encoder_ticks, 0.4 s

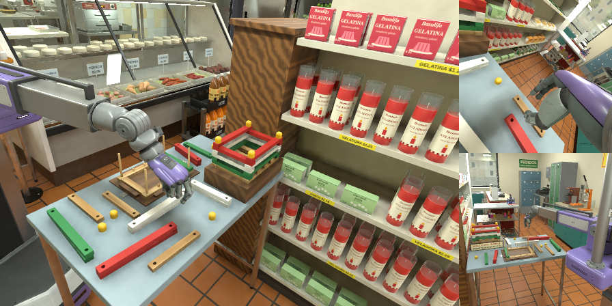R joints -1 89 223 2 -51 -2, 865 40 149, 0 1 -100, 100 5 1, 34, tips 16 23 122, 24 72 123, 7 72 123, -8 31 78, -18 32 71. Torso joints 704. Base. Camera 1197 -479 656, -29 81 -50, 92 39 9
2032,3058,223,2067,1463,2026,34,16,23,122,24,72,123,7,72,123,-8,31,78,-18,32,71,704,0,0,2048

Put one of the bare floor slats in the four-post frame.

2050,3003,262,1922,1503,2261,34,16,22,122,24,71,123,7,73,123,-8,31,77,-18,32,71,704,0,0,2048
